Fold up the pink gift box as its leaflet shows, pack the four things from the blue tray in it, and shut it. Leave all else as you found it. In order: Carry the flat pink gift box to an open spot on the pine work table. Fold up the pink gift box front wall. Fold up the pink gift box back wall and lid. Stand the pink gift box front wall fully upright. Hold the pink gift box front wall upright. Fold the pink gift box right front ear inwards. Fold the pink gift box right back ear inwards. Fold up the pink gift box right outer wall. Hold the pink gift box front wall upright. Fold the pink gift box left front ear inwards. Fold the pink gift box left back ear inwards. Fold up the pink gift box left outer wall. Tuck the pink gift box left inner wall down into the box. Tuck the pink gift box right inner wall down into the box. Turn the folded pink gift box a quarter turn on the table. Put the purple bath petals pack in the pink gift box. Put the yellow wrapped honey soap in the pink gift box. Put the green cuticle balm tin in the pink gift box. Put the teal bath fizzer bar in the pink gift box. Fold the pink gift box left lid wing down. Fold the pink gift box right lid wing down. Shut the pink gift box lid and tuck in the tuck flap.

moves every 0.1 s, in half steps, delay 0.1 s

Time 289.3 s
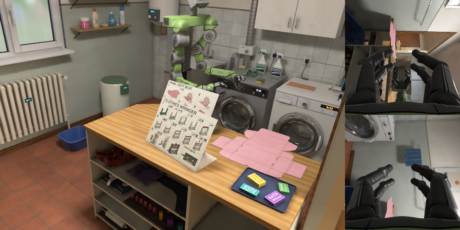C525 R612691768600500496500400500039t518472647i518527647m482527647r482472647e520687840 L657691809504500400500400500040t518528646i518472647m482472647r482527647e588677895

B564536418
B564536418
B563536420
B561535422
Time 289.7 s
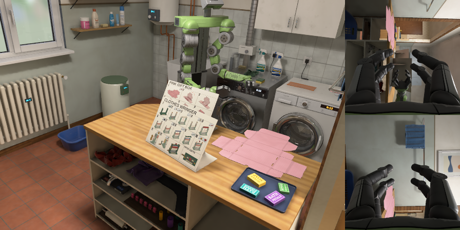C525 R615691744596500472500400500039t518472647i518527647m482527647r482472647e541687836 L668691774480500402500400500040t518528646i518472647m482472647r482527647e620677874

B558533425
B554531430
B549529437
B543526444
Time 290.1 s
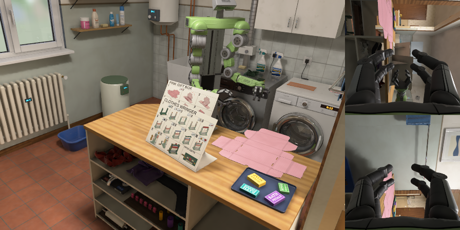C525 R612691723588500453500400500039t518472647i518527647m482527647r482472647e559687829 L670691741460500408500400500040t518528646i518472647m482472647r482527647e644677850

B537522452
B530519460
B523515469
B516510479
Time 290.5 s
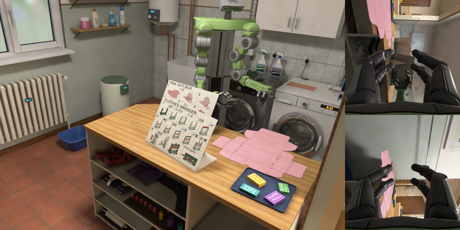C525 R607691711581500441500400500039t518472647i518527647m482527647r482472647e568687824 L667691721448500414500400500040t518528646i518472647m482472647r482527647e655677834

B508505490
B503503496
B501507494
B502515488
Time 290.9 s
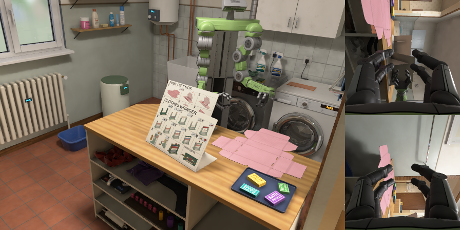C525 R606691708579500439500400500039t518472647i518527647m482527647r482472647e570687823 L666691716446500416500400500040t518528646i518472647m482472647r482527647e657677831

B503524481
L511502498500500502500 B505531476
B507538470
B509544465
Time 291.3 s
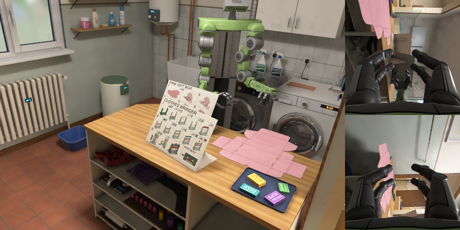C525 R609691709576500434500400500039t518472647i518527647m482527647r482472647e582687825 L669691714441500419500400500040t518528646i518472647m482472647r482527647e669678828

B510550460
B510555457
B511559453
B512563450
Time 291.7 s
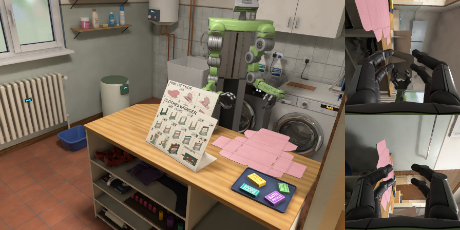C525 R615691708569500427500400500039t518472647i518527647m482527647r482472647e598687827 L676691707433500426500400500040t518528646i518472647m482472647r482527647e685678822

B513565448
L502502498 B514567446
B514568445
B514569445
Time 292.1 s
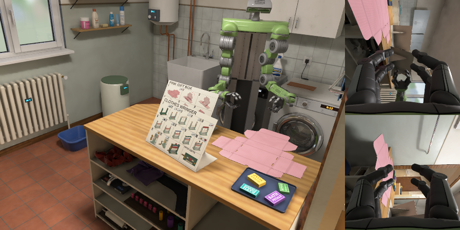C525 R624691707557500418500400500039t518472647i518527647m482527647r482472647e624687826 L684691697423500436500400500040t518528646i518472647m482472647r482527647e710678809

B514568447
B513566448
B512562450
B512559452
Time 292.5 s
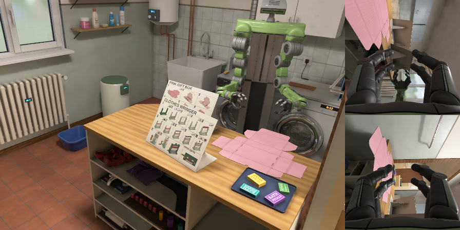C525 R634691703542500409500400500039t518472647i518527647m482527647r482472647e658687820 L691691683413500451500400500040t518528646i518472647m482472647r482527647e738678786

B511555456
B510550460
B508544464
B507538469
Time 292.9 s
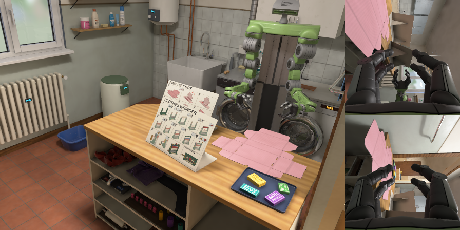C525 R640691700530500405500400500039t518472647i518527647m482527647r482472647e677687813 L694691672407500462500400500040t518528646i518472647m482472647r482527647e753678770

B505532475
B504524482
B503516488
B501508493
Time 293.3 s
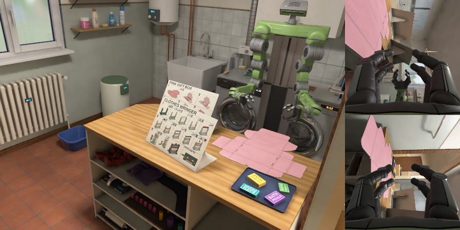C525 R644691697524500403500400500039t518472647i518527647m482527647r482472647e687687809 L696691666405500468500400500040t518528646i518472647m482472647r482527647e760678761

hold
hold
hold
hold
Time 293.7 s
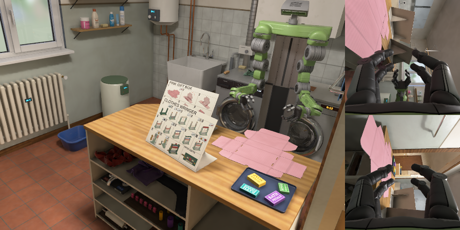C525 R643691698523500403500400500039t518472647i518527647m482527647r482472647e687687809 L695691666405500469500400500040t518528646i518472647m482472647r482527647e760678761

hold
R505504497 L505504497
R509524490500502500500 L514526493500502500500
R512548482500504500500 L526552485500504500500
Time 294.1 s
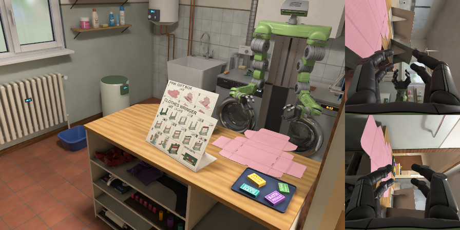C525 R643691698523500403500400500039t518472647i518527647m482527647r482472647e687687809 L695691666405500469500400500040t518528646i518472647m482472647r482527647e760678761

R516572473500508500500 L536574477500506500500
R522586466500508500500 L541588472500508500500
R525592463500508500500 L542594469500508500500
R521588462502508500500 L538592468500508498500
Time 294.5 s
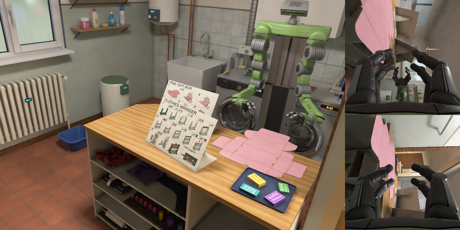C525 R647705692519500402500400500039t518472647i518527647m482527647r482472647e685688809 L702705662404499473501400500040t518528646i518472647m482472647r482527647e759681751

R518578459502506500500 L518584465
R515564454 L494568462500502498500
R510546447 L471542456
R507528440 L458516449
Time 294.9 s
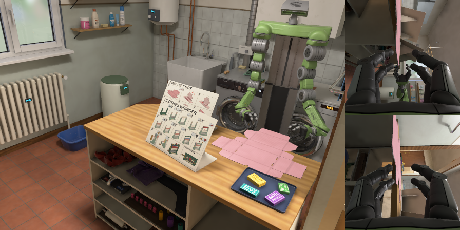C525 R651722681515500401500400500039t518472647i518527647m482527647r482472647e677689801 L705724653403499477501400500040t518528646i518472647m482472647r482527647e761683730

R508512436 L453502446
R510502437t500501500i500498500m500499500r500501500 L455498447i500501500m500501500
R511498441i500499500 L456498449
R510498447t500503500i500497500m500497500r500503500 L459498454t500497500i500503500m500503500r500497500
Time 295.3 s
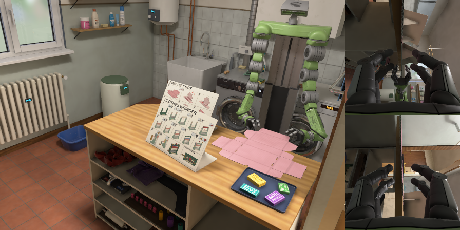C525 R652725669515500401500400500039t518472647i518527647m482527647r482473647e673689793 L697725643403499477501400500039t518528646i518472647m482472647r482527647e759682721

R507498459t500503499i500495499m500495499r500505499 L468498462i500505499m500505499r500494499
R505498468t500509497i500486496m500487496r500513496 L474498471t500490498i500514496m500514496r500485496
R504500474t500503500i500498500m500497500r500503500 L478498479t500497500i500503500m500503500r500497500
R503498476500502500500t500506499i500490498m500491498r500509498 L480498481t500493498i500509498m500509498r500492498
